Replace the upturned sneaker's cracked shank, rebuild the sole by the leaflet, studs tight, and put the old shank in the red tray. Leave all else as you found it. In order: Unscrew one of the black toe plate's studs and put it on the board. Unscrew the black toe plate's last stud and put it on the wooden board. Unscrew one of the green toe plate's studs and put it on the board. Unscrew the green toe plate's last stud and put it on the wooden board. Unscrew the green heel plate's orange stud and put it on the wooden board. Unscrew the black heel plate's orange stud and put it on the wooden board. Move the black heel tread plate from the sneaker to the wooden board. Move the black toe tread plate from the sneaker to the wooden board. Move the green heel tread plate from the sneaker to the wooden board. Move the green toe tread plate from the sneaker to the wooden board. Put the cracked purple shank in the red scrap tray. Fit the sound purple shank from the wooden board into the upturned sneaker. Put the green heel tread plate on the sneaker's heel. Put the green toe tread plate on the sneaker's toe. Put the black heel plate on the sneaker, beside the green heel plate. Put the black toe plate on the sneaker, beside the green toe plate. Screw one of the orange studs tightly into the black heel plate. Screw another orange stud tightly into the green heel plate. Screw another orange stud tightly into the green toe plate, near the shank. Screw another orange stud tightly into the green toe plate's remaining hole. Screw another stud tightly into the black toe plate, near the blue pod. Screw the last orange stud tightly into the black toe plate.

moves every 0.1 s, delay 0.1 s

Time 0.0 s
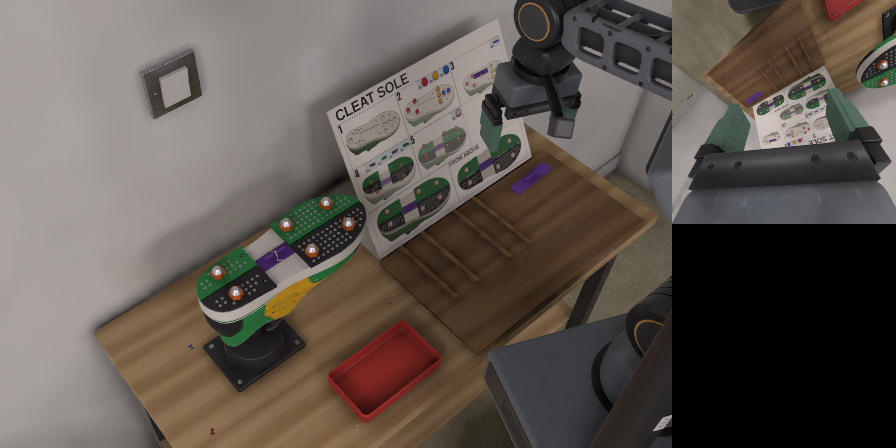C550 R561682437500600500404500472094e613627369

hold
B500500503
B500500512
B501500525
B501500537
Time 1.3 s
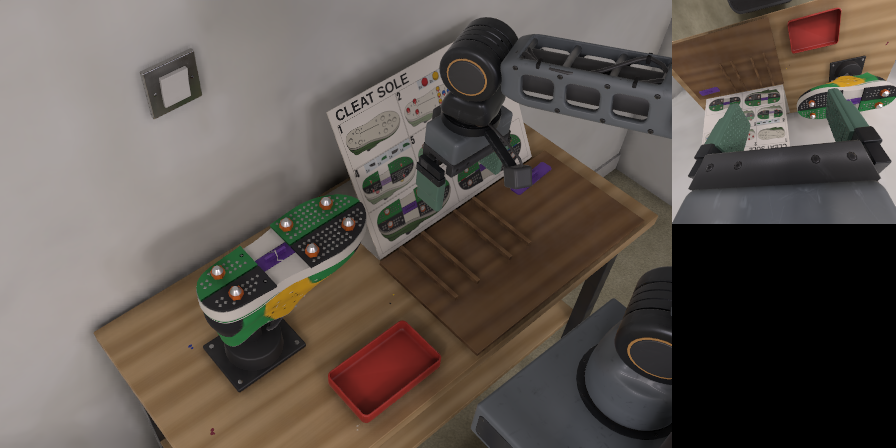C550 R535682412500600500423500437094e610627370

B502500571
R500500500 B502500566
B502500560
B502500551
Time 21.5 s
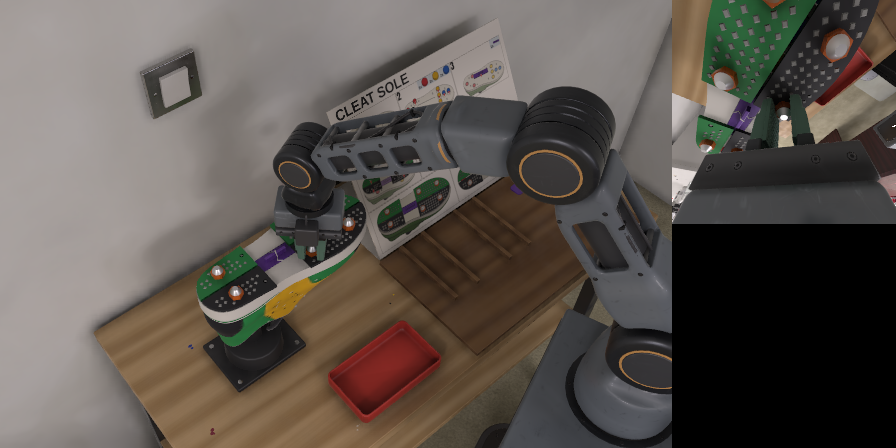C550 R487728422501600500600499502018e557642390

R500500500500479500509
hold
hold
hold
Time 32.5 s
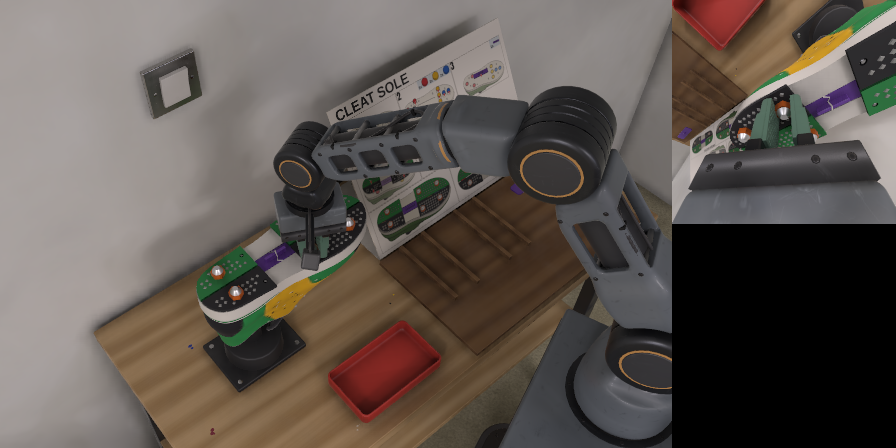C550 R487728422500600500405500468018e557641390

R500498500500443500500
R500498500500444500500
R500498500500444501500
R500498500500443500500
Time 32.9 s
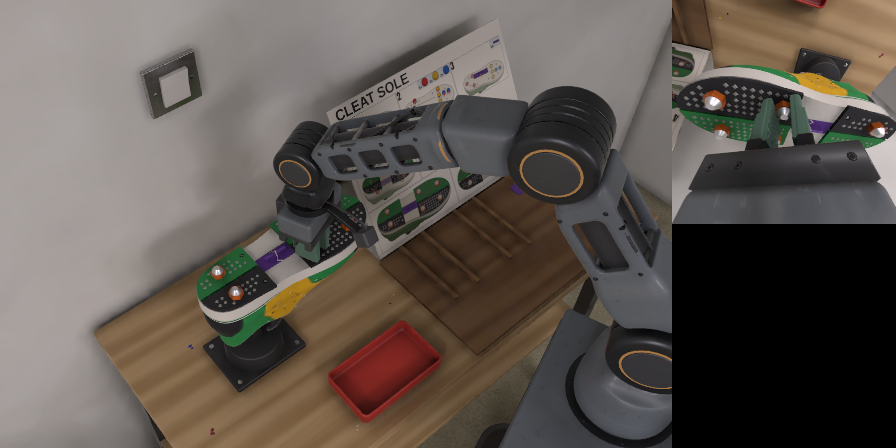C550 R487728422500600499464500407018e557641390

R500498500500443500500
R500498500500443501500
R500497500500443500500
R500497500500444500500
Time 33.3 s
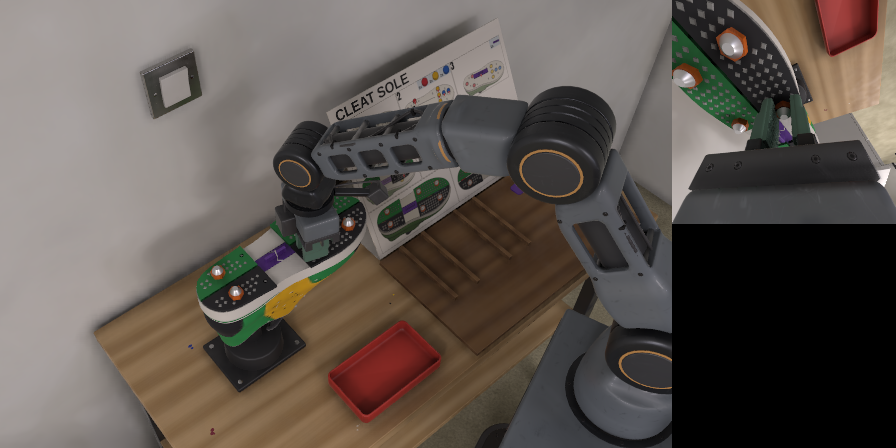C550 R487728422501600499548499413018e557641390

R500497500500444501500
R500497500501443501500
R500497500501443501500
R500497500500443500500
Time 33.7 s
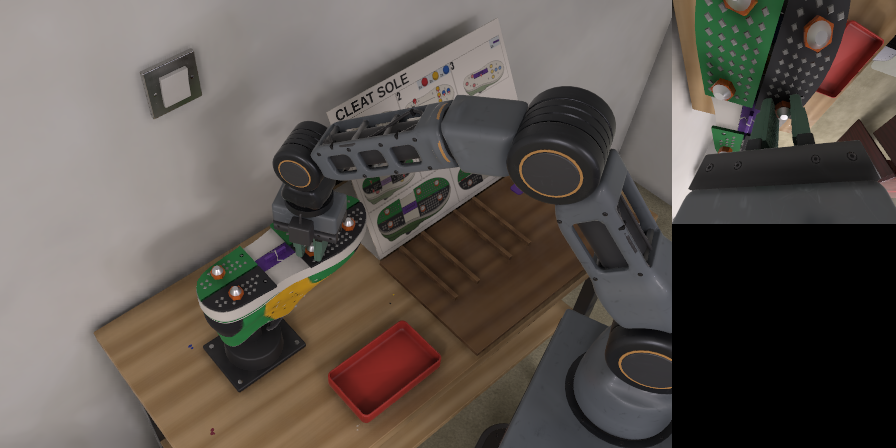C550 R487728422501600500598499480018e557641390

R500501500500456499500
R500501500500480500500
hold
hold
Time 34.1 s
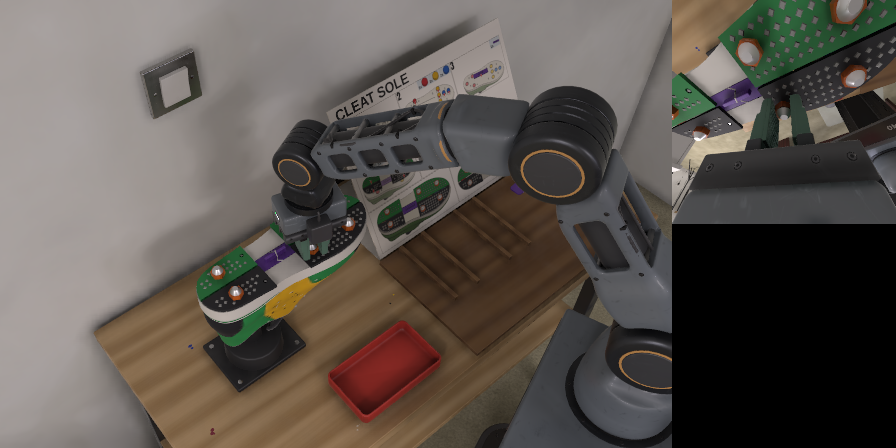C550 R487727422500600500591500541018e557641390

hold
R502489499500504500500
R506479498500509500500
R522480493500514500500
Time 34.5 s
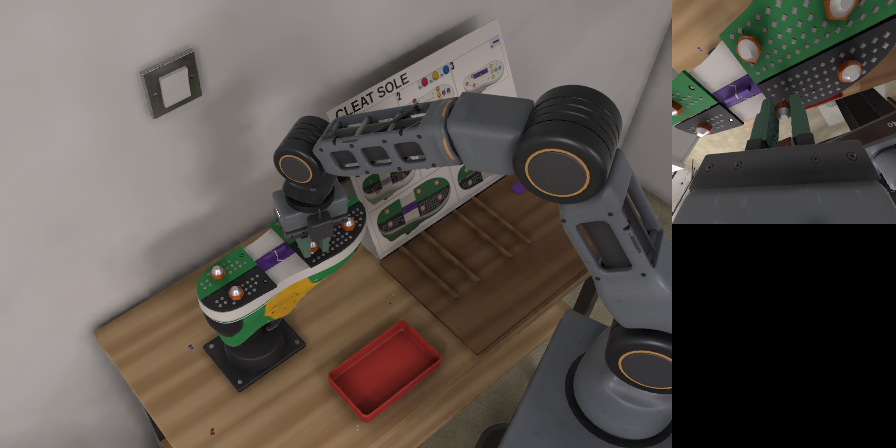C550 R488724422500600500593500537018e558640390

R540488487500519500500
R552499485500524500500
R557511488499527499500
R555525494499526499500
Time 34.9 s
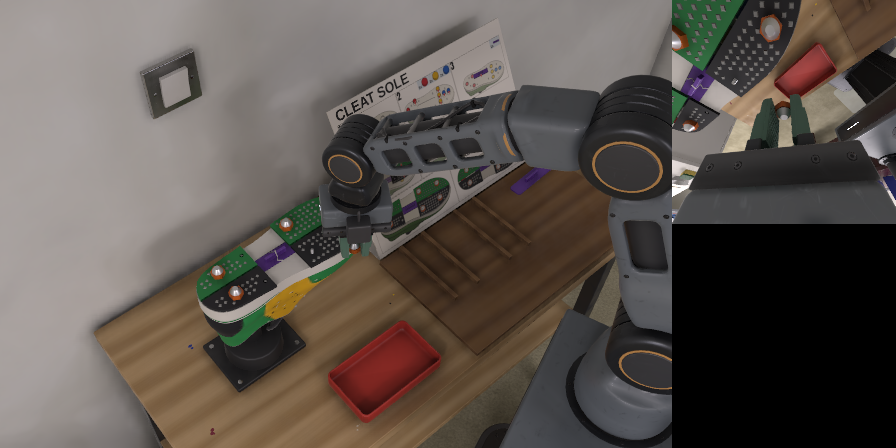C550 R506721416499600501600501506018e572633384

R551535500500524499500
R547541505500521499500
R543544508500519500500
R541547510500519500500
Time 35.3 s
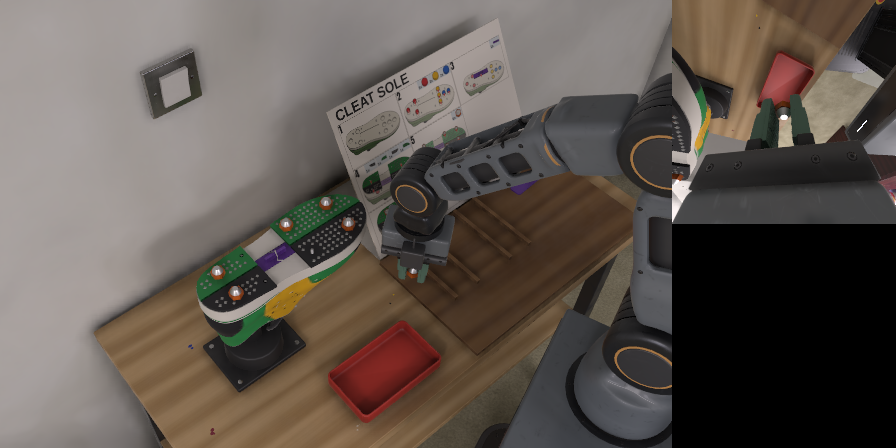C550 R528737417500600500596500471018e581630382

R539548511500520500500
R538547511500521500500
R538547511501521499500
R533546509501520499500
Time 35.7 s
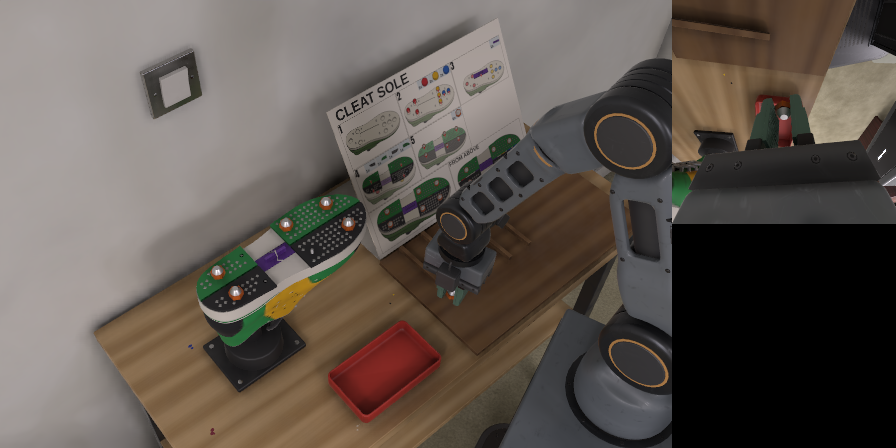C550 R546758421500600499582500442018e577633391

R524543507501517500500
R513535505501513500500
R505526502500510500500
R500514500
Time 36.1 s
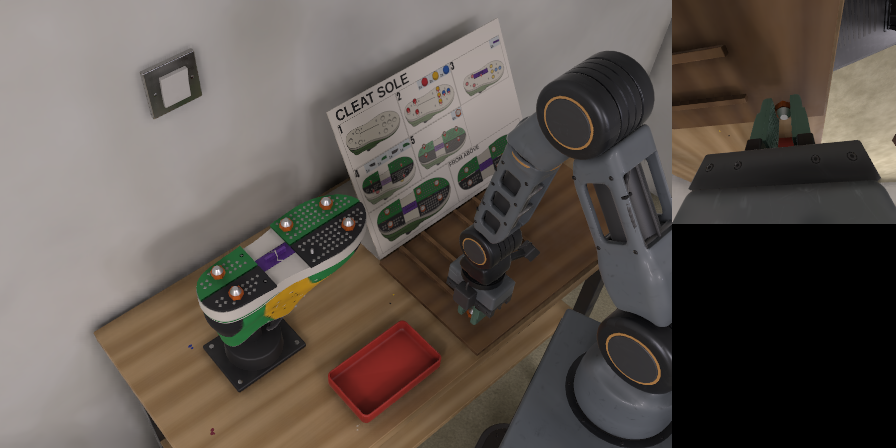C550 R555775423500600500566500424018e569642406

hold
R500500500500500500500
hold
hold
R500502500
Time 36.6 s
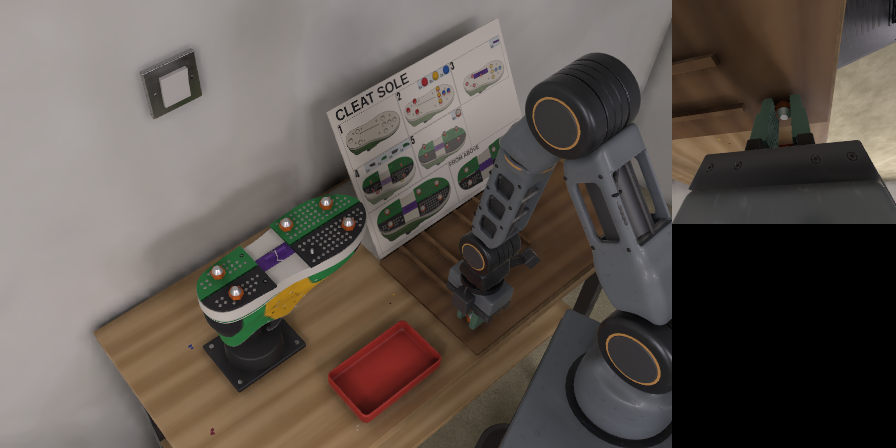C550 R555777423500600500563500423018e567644409

R500505500
R499506501
R500506501
R500500500
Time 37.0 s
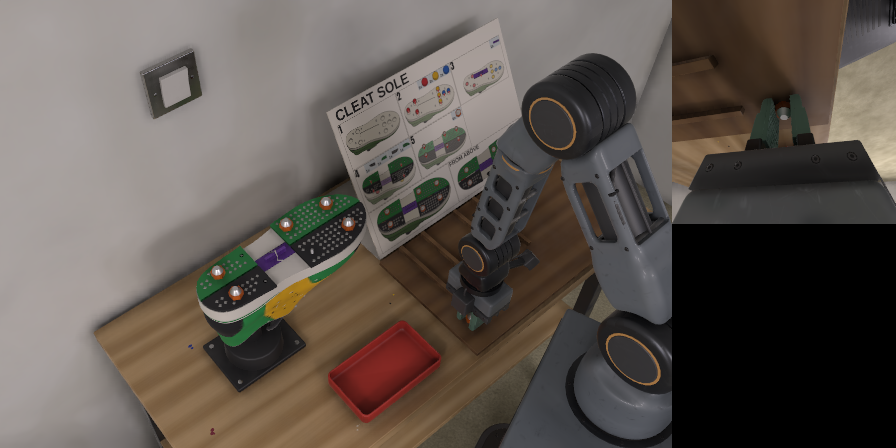C550 R555778423500600499563499423018e566645410

hold
hold
hold
hold
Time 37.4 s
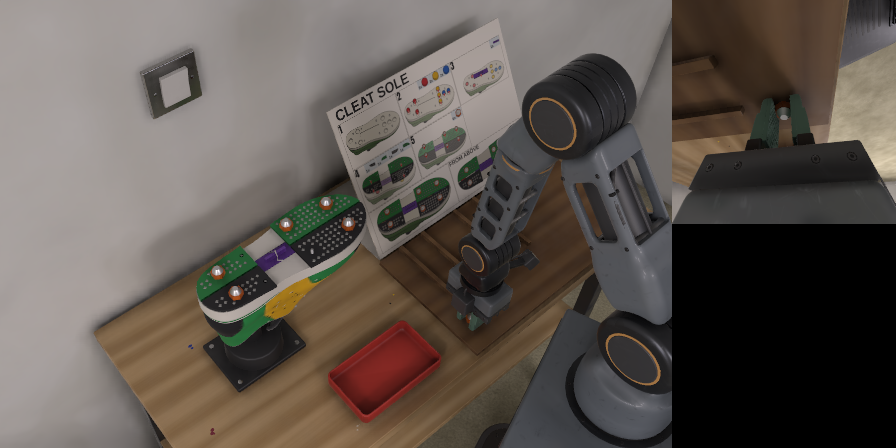C550 R555778423500600500563500423018e566645410

hold
R499500500500500500512
hold
hold
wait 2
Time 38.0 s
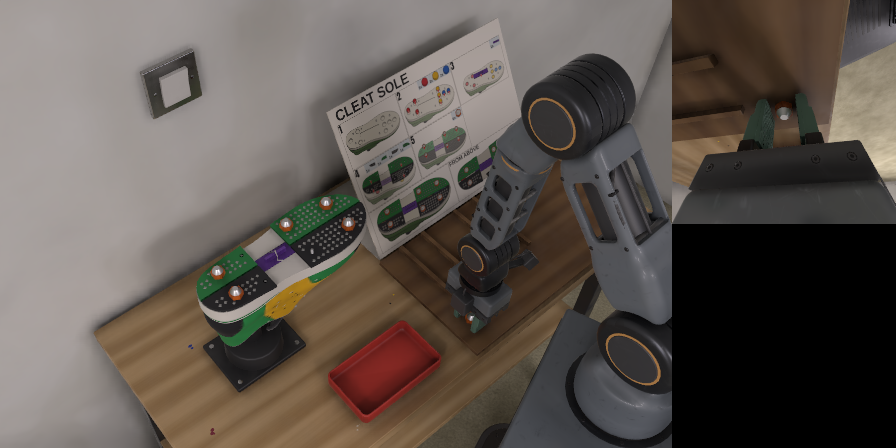C550 R555778423500600500563500423030e566645410

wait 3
R500488500500513500500
R498474501500527500500
R492464502500538500500
R485458503500547500500
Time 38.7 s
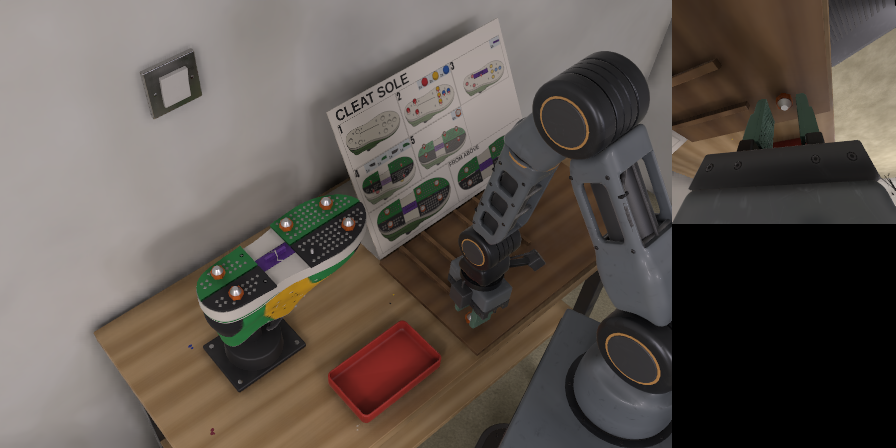C550 R555773423500600500546500411030e570641406

R480455504500551500500
R477455504499552500500
R475455505499552500500
R474454505499552500500
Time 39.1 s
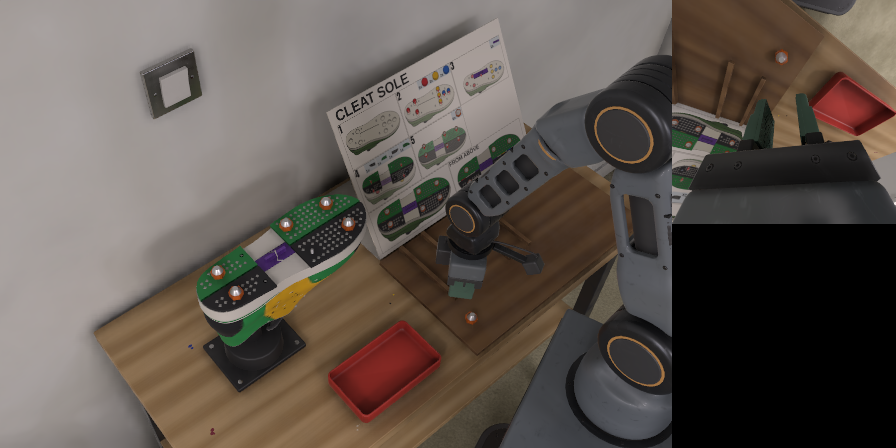C550 R546753425500600500473500404030e579632392

R471452505500552500500
R468453506500552500500
R467458507499553501500
R467466507499553501503
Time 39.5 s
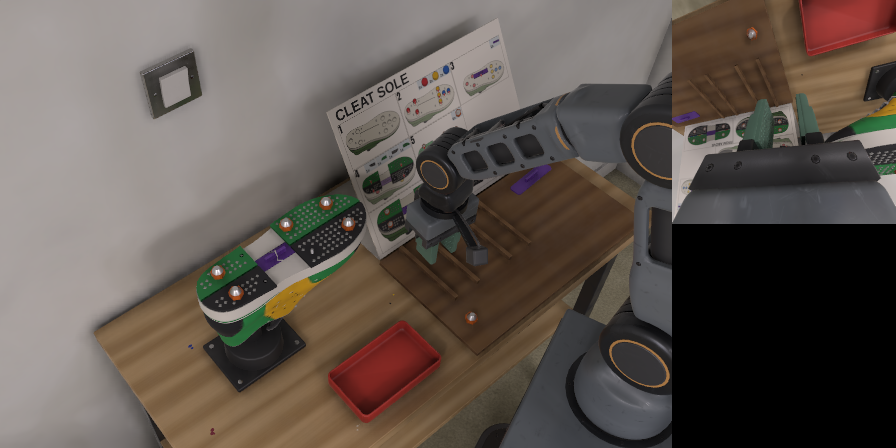C550 R534733428500600500412500453030e584629384

R466474507500553500500
R466482507500553500500
R464490508499552501500
R463497508499550501500
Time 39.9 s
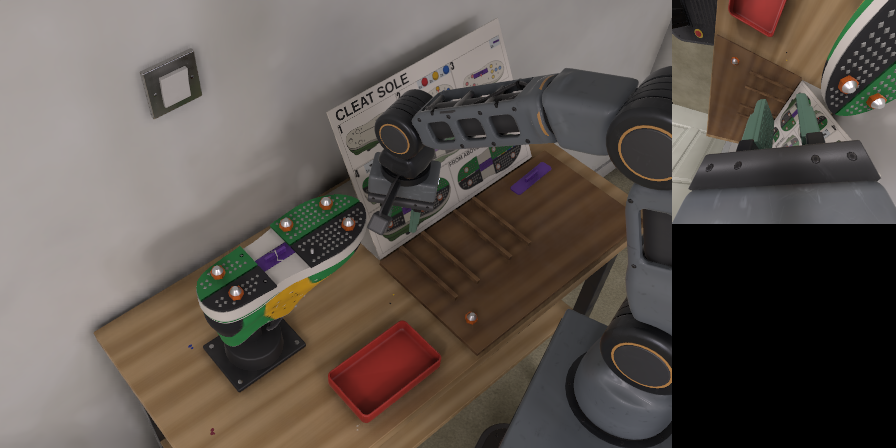C550 R519721431500600501405500532033e579631385

R462506508500551500500
R465513507500551500500
R479520504500543501500
R493523502500531501467
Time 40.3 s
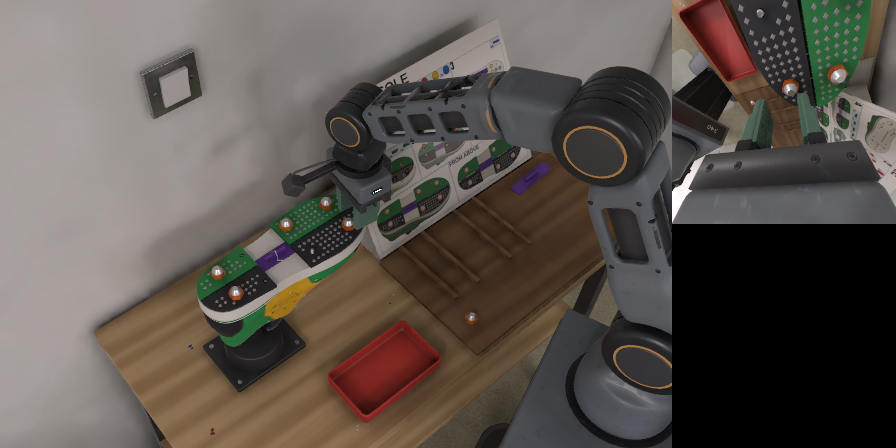C550 R503722435501600500456500590033e567636392

R499515500500517500500
R500505500
hold
hold
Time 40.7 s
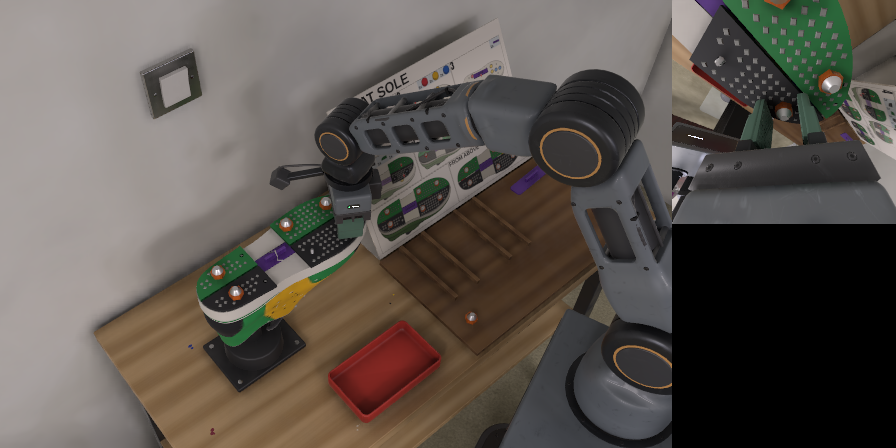C550 R501729435500600500484500599031e564639394

hold
hold
hold
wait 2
R500500500500477500500
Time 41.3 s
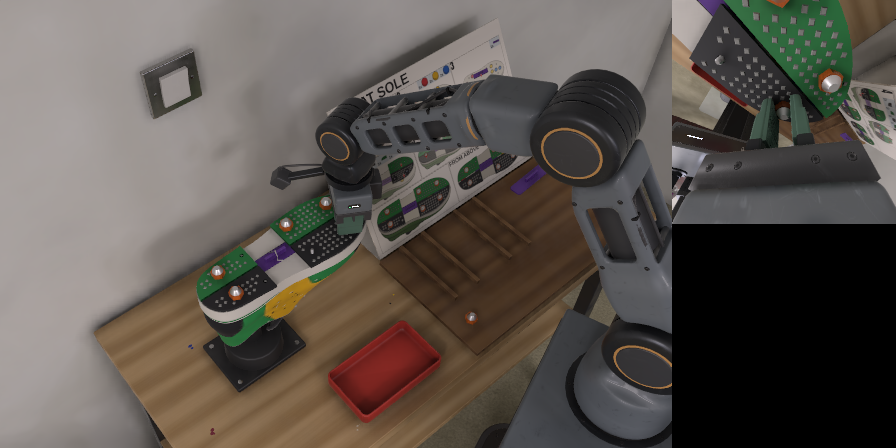C550 R501729435500600500484500599018e564639394

R500500500500454500500
R500500500500447500500
R500500500500446500500
R500500500500446500500
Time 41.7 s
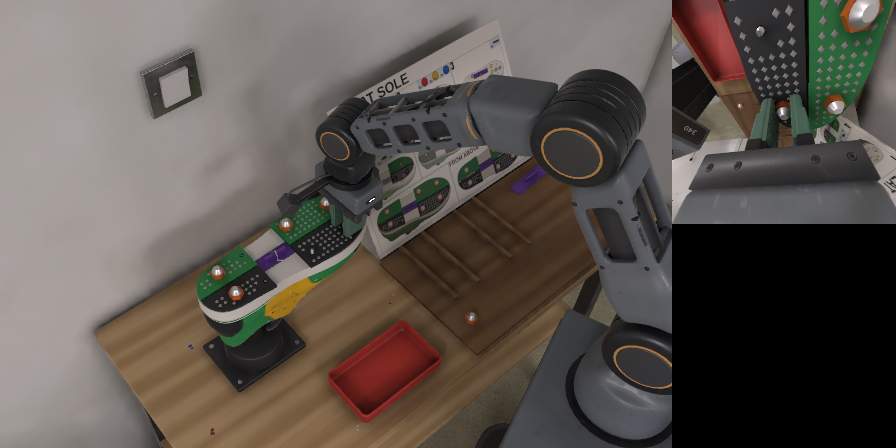C550 R501729435500600500427500568018e564639394

R500500500500446501500
R500500500500446501500
R500500500500447500500
R500500500501447500500
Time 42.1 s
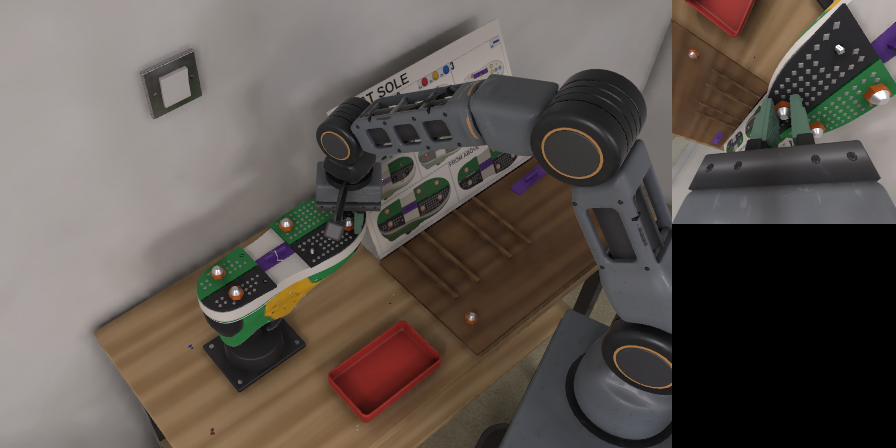C550 R501729435500600500400500492018e564639394

R500500500501446500500
R499500500500446500500
R499500500500446500500
R499500500500446500500
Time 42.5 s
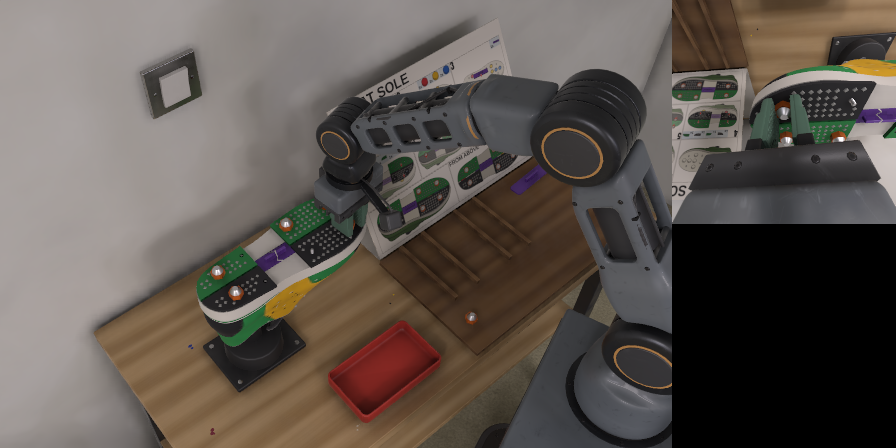C550 R501729435500600500438500421018e564639394

R499500500500446500500
R499500500500446500500
R499500500500446500500
R499500500500447500500
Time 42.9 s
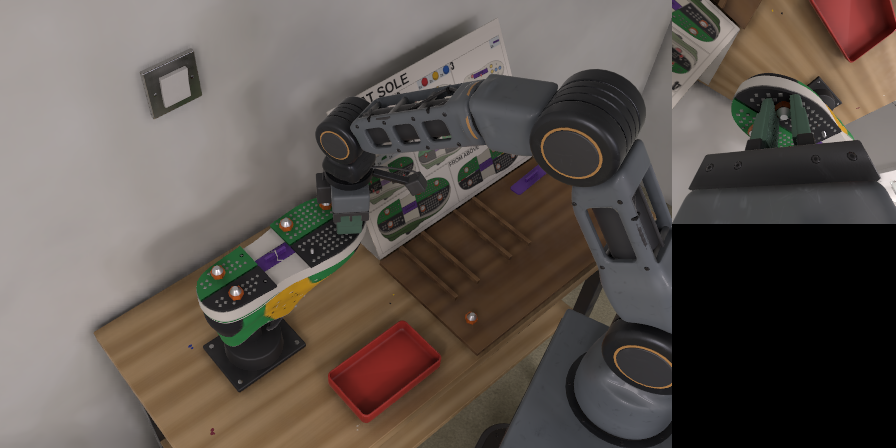C550 R501729435501600499517499401018e564639394

R499500500500447501500
R500500500500446501500
R500500500500446501500
R500500500500446500500
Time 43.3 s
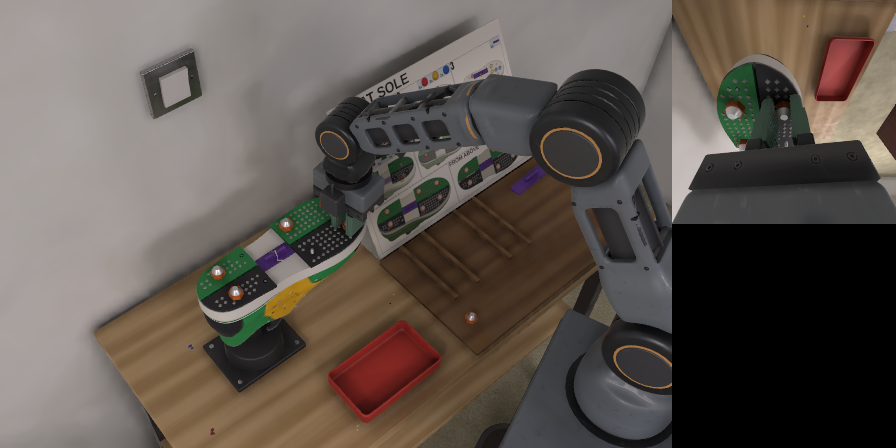C550 R501729435501600500584499445018e564639394

R500500500501446500500
R500500500501446501500
R500500500500450500510
R500500500500470500509
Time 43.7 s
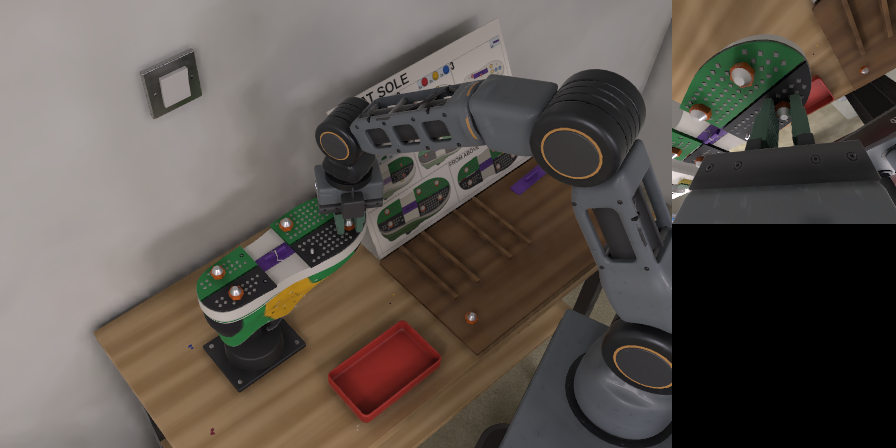C550 R501729435501600500597499524018e564639394

R500500500500490501500
hold
R500500500500500500500
hold
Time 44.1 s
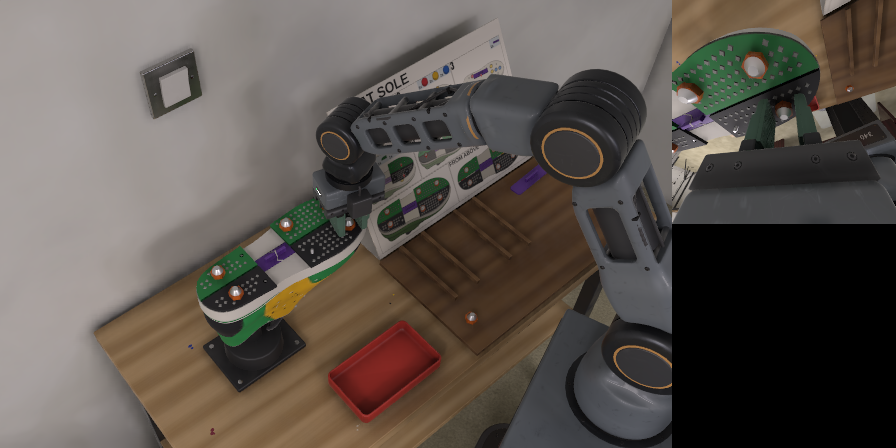C550 R501729435500600500591500541027e564639394

R500500500500504500500
R500500500500524500500
R500500500500546500500
R500500500500555500500
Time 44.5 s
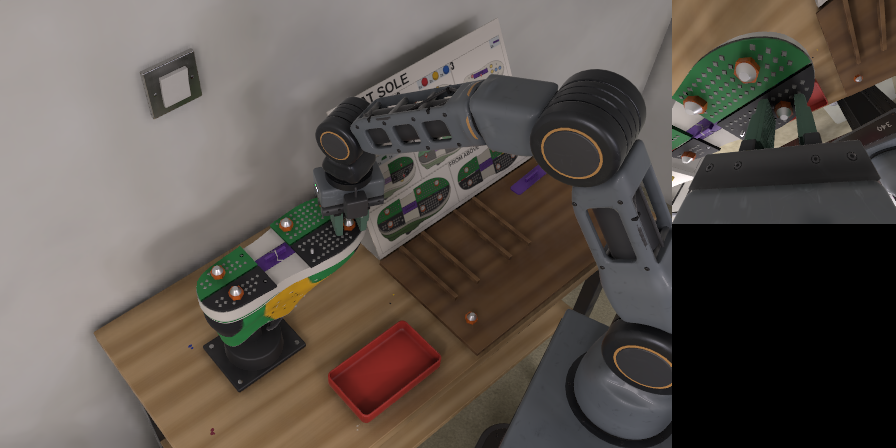C550 R501729435500600500599500517027e564639394

R500500500500556500500
R500500500500557500500
R500500500500557500500
R500500500500557500500
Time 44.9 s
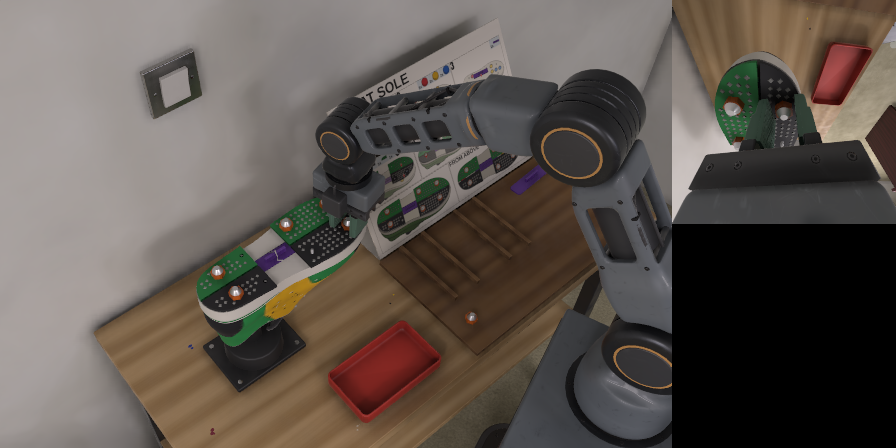C550 R501729435500600500576500435027e564639394

R500500500500557500500
R500500500499556500500
R500500500499556500500
R500500500500556500500
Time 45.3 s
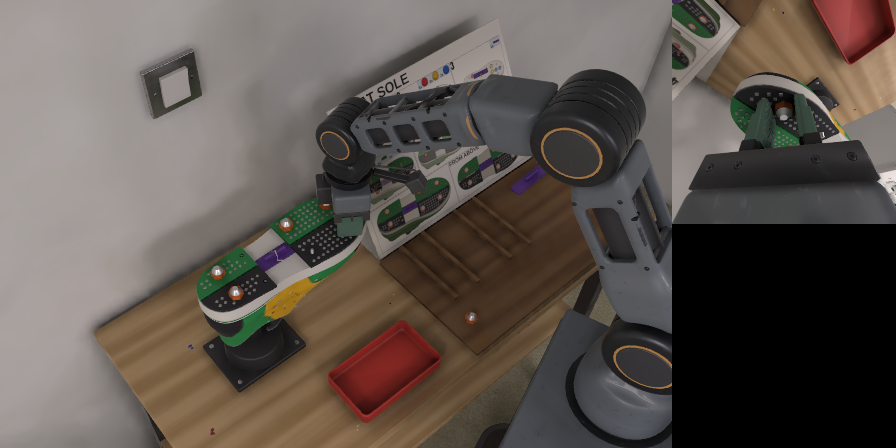C550 R501729435500600499499499400027e564639394

R500500500500557500500
R500500500500557500500
R500500500500557500500
R500500500500557500500
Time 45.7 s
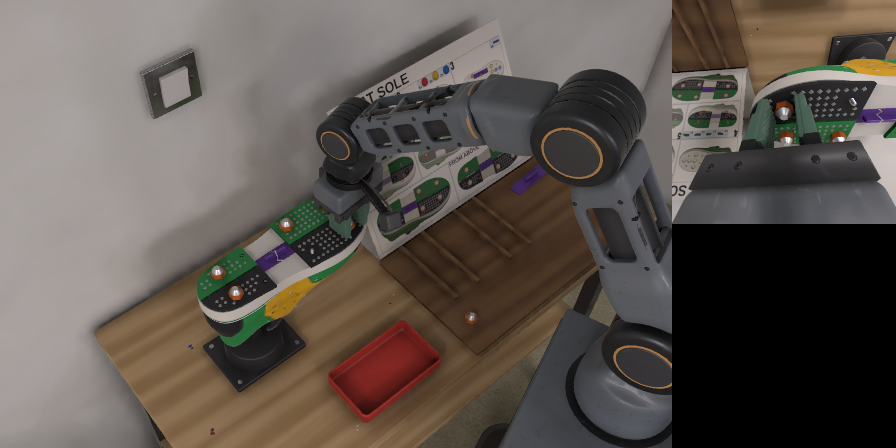C550 R501729435500600500423500436027e564639394

R500500500500556500500
R500500500500556500500
R500500500500556501500
R500500500500557501500
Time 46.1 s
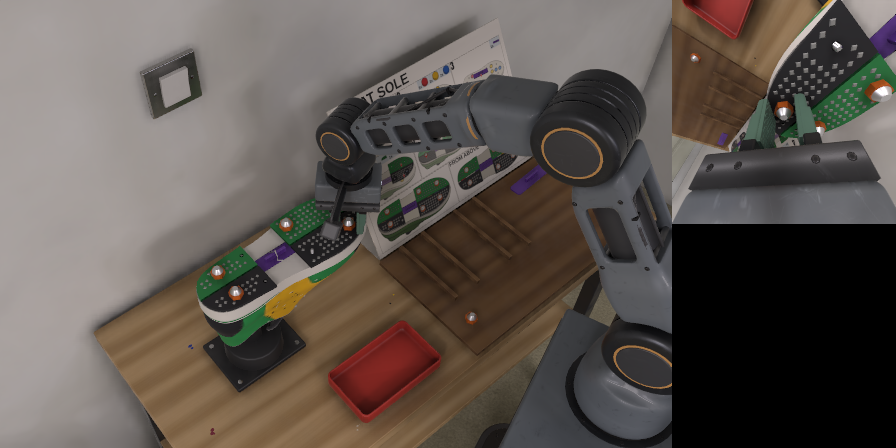C550 R501729435500600500402500518027e564639394

R500500500499557500500
R500500500499557500500
R500500500500556500500
R500499500500556500500
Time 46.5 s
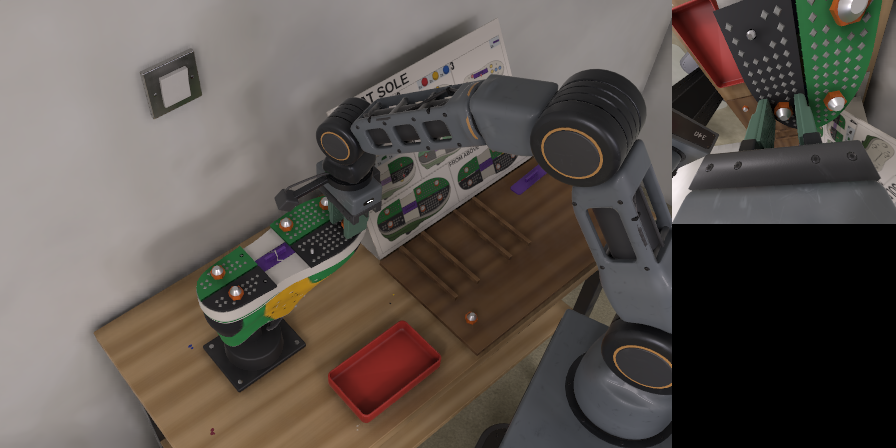C550 R501729435500600500451500587027e564639394

R500500500500553500473
R500500500500532500500
R500500500500510500500
hold
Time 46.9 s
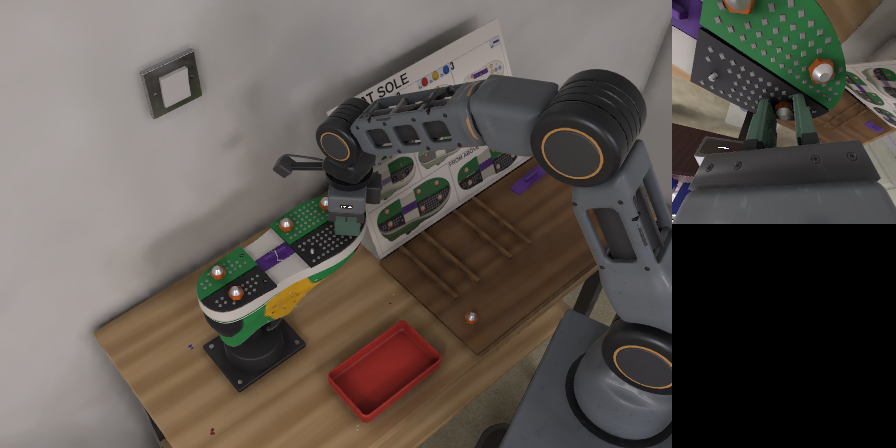C550 R501729435500600500509500600020e564639394

R500500500500500500500
hold
R500500500500496500500
R500500500500476500500
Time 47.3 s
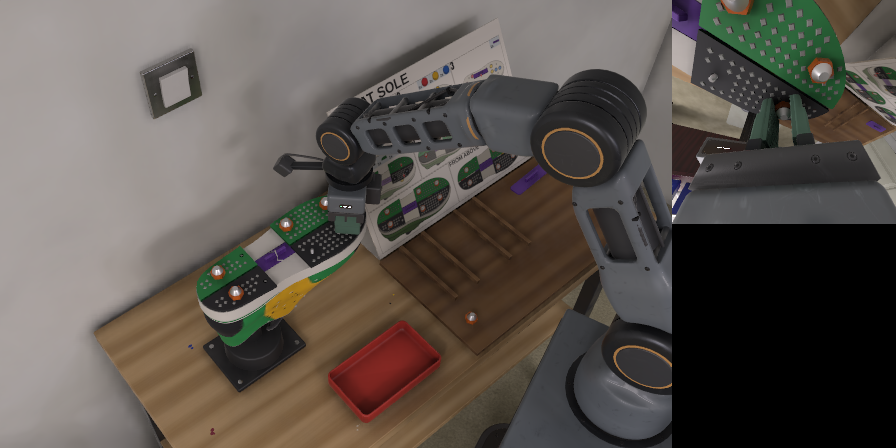C550 R501729435500600500509500600018e564639394

R500500500500454500500
R500500500500445500500
R500500500500444500500
R500500500500444500500
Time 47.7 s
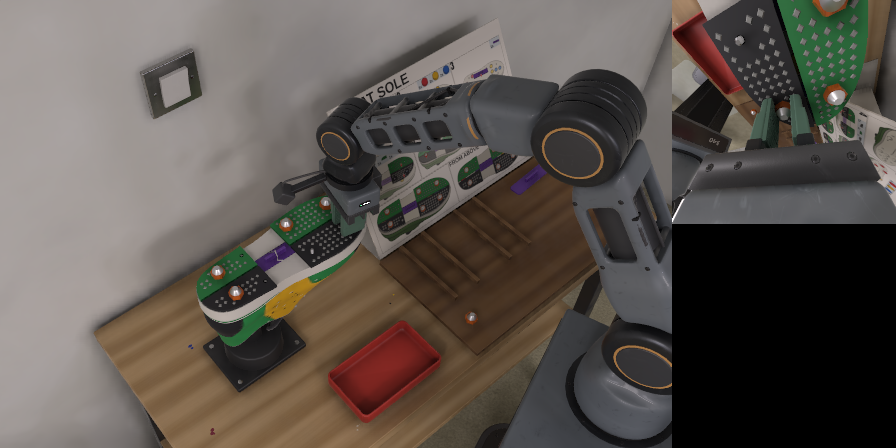C550 R501729435500600500444500583018e564639394

R500500500501443500500
R500500500501443500500
R500500500500443500500
R500500500500444500500
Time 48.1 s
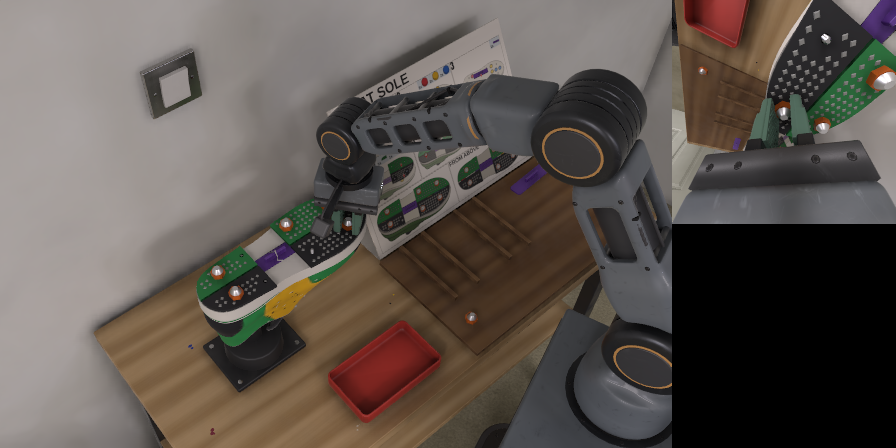C550 R501729435500600500401500510018e564639394

R500500500500444500500
R500500500501443500500
R500500500501443500500
R499500500500443500500
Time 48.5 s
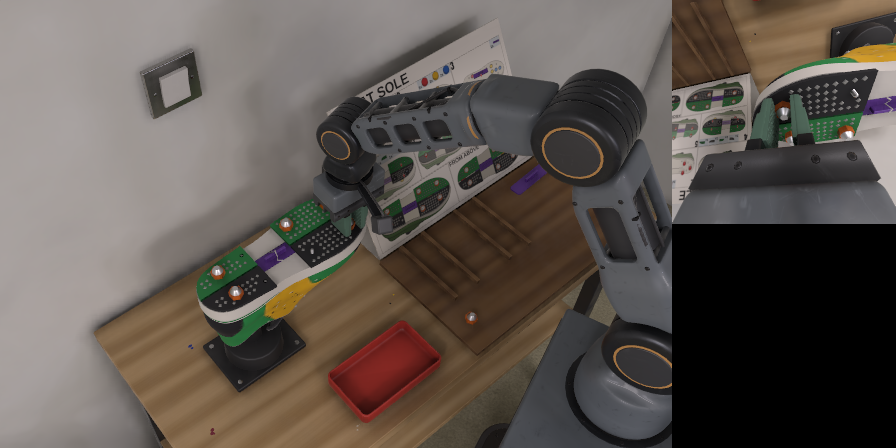C550 R501729435500600500428500431018e564639394

R499500500500443500500
R499500500501444500500
R499500500501443500500
R499500500501443500500
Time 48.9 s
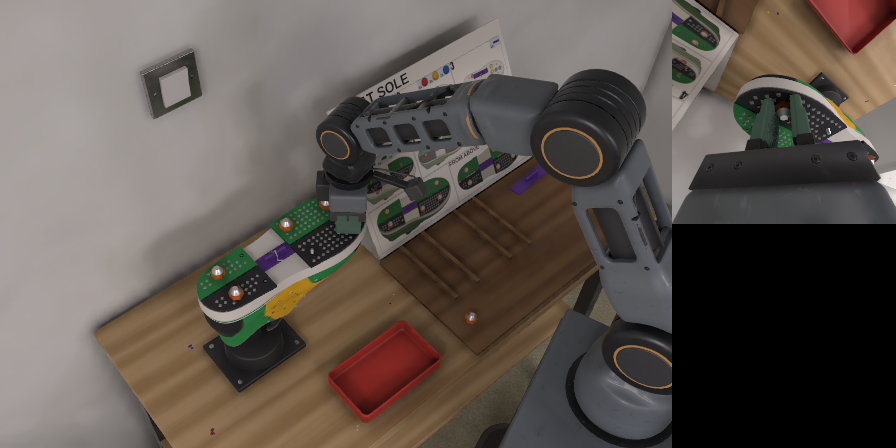C550 R501729435500600499507499400018e564639394

R500500500500444500500
R500500500500444500500
R500500500500443500500
R500500500500443500500
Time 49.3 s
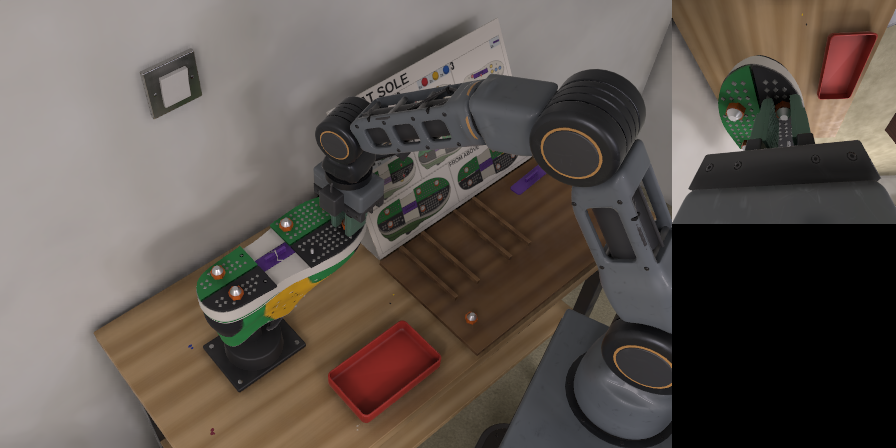C550 R501729435501600500581499441018e564639394

R500500500500443500500
R500500500500444500500
R500500500500448501500
R500500500500467500500
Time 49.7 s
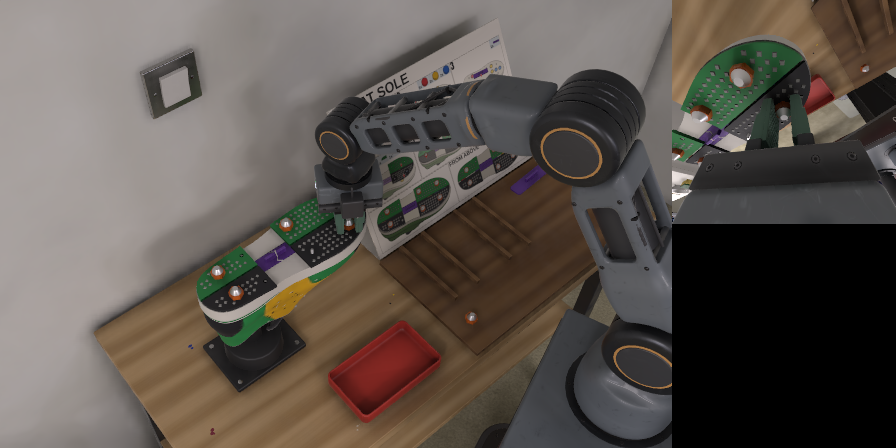C550 R501729435501600500597499523018e564639394

R500500500500489500500
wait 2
R500500500500500500510
R500500500500500500509
hold
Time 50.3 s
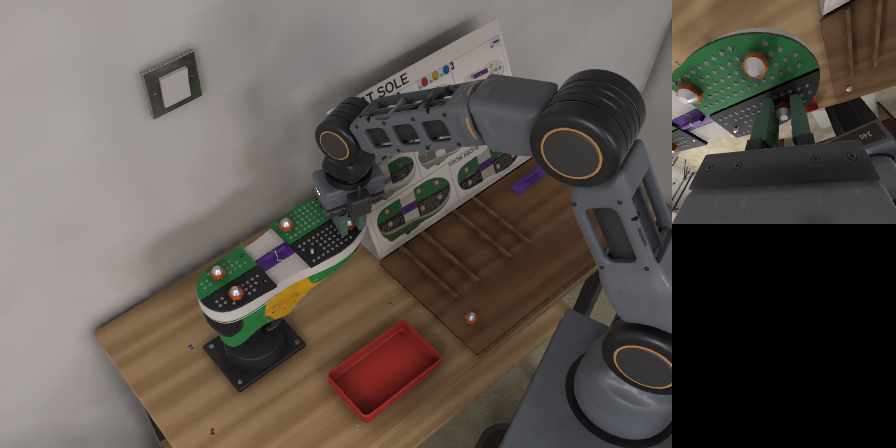C550 R501729435501600500591500541018e564639394

hold
hold
hold
R500500500500513500500
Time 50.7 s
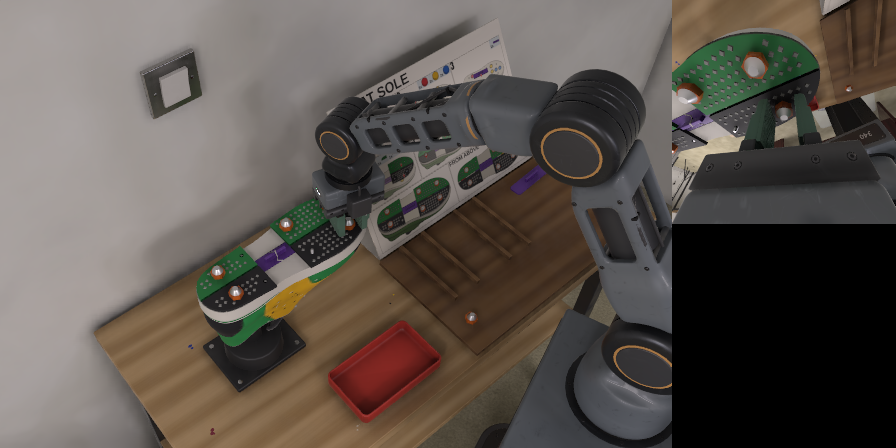C550 R501729435501600500591500541027e564639394

R500500500500536500500
R500500500500552500500
R500500500500556500500
R500500500500556500500
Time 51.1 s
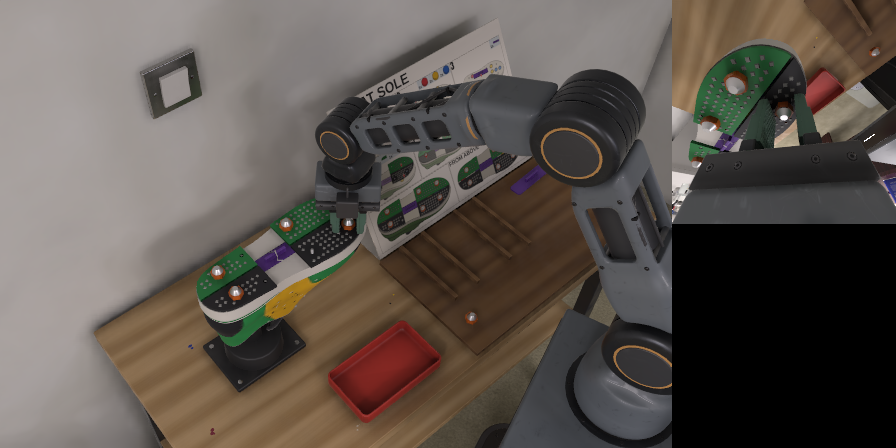C550 R501729435501600500599499484027e564639394

R500500500500557500500
R500500500500557500500
R500500499500557500500
R500499499500556500500
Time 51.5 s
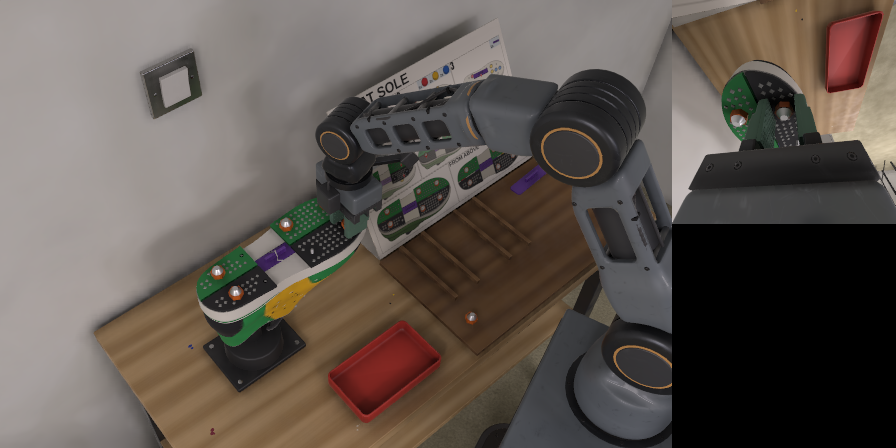C550 R501729435500600500551500414027e564639394

R500499500500556500500
R500500501500556500500
R500501500500557500500
R500500500499557500500
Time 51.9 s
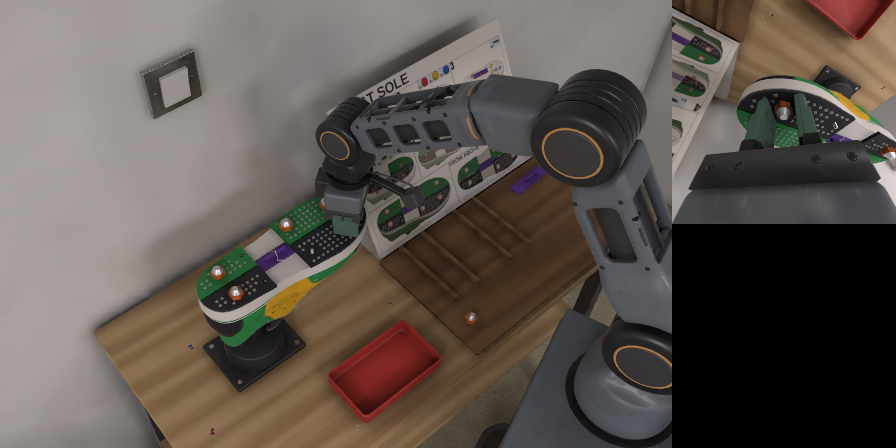C550 R501729435500600500468500405027e564639394

R500500500499557501500
R500500500500557500500
R500500500500557500500
R500500500500556500500
